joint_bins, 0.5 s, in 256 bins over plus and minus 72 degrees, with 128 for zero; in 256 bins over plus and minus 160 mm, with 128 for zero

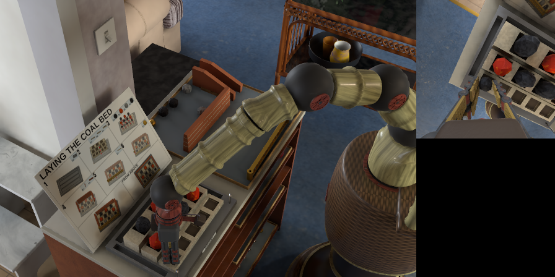R joints -37 38 24 68 0 50 21, 599 421 70, 0 -1 -100, 27 -96 1, 34. Torso joints 219. Base. Camera 297 1135 1369, 18 -65 -73, -96 -28 1

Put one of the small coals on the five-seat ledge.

129 129 129 128 129 126 127 0 128 128 128 128
